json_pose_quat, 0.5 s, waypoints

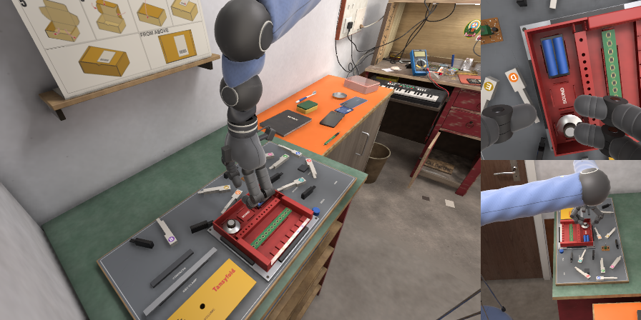R 756 -111 100, 0 0 -100, -76 65 0, 37, tips 0 -36 162, 15 22 160, -15 24 160. Camera 629 293 524, 25 -75 -60, -96 -29 -4
{"arm": {"position": [0.756, -0.111, 0.100], "rotation": [0.001, 0.417, -0.909, 0.001], "gripper": 0.037, "thumb": [0.000, -0.036, 0.162], "index": [0.015, 0.022, 0.160], "middle": [-0.015, 0.024, 0.160]}}

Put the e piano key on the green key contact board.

{"arm": {"position": [0.791, -0.126, 0.099], "rotation": [0.002, 0.367, -0.930, 0.001], "gripper": 0.020, "thumb": [0.000, -0.022, 0.159], "index": [0.015, 0.019, 0.160], "middle": [-0.015, 0.019, 0.160]}}
